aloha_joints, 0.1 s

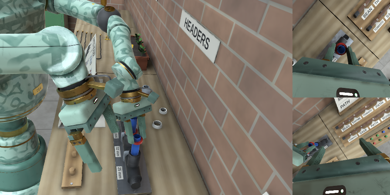R joints 123 62 -118 110 -120 79 27, 518 -327 305, 43 -1 -90, 0 -100 1, 110. L joints 90 -6 -103 60 -117 65 14, 554 -123 161, 30 -27 -92, -64 -77 1, 37. Torso joints 399. Base. Camera 630 -683 672, -10 84 -54, 97 19 12
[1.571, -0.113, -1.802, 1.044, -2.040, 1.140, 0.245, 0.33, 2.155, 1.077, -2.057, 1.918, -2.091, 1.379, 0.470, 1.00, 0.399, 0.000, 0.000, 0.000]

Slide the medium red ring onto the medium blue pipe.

[1.502, -0.132, -1.823, 0.993, -2.064, 1.083, 0.254, 0.24, 2.156, 1.077, -2.057, 1.918, -2.091, 1.379, 0.470, 1.00, 0.399, 0.000, 0.000, 0.000]
